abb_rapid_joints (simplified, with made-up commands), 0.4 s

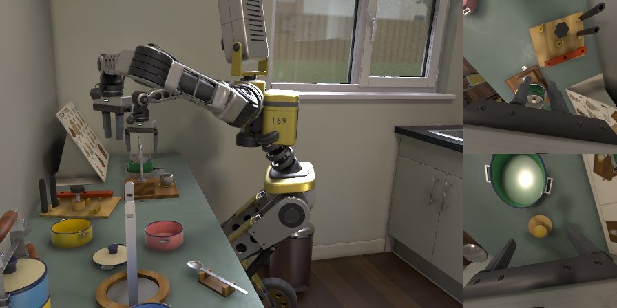R joints 92 39 -99 87 -88 82 -48, 499 -197 73, 0 0 -100, 100 9 0, 101. L joints 124 48 -113 104 -68 87 123, 427 218 219, 0 0 -100, 95 -32 0, 36. Torso joints 240. Base. Camera -85 1312 465, 13 -96 -25, -99 -14 3
T_ROB_R: MoveAbsJ [91.5,39.2,-99.4,87.3,-88.3,81.7,-47.6], v10, fine, tool0;
T_ROB_R: g_MoveTo 101.1;
T_ROB_L: MoveAbsJ [123.9,47.8,-113.5,104.1,-68.0,87.4,122.6], v10, fine, tool0;
T_ROB_L: g_MoveTo 35.8;
Set_torso [239.6];
Set_base [0.0,0.0,0.0];

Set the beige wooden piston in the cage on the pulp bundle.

T_ROB_R: MoveAbsJ [91.6,39.2,-99.4,87.3,-88.3,81.7,-47.6], v10, fine, tool0;
T_ROB_L: MoveAbsJ [122.2,56.7,-116.3,96.8,-72.9,89.4,108.1], v300, fine, tool0;
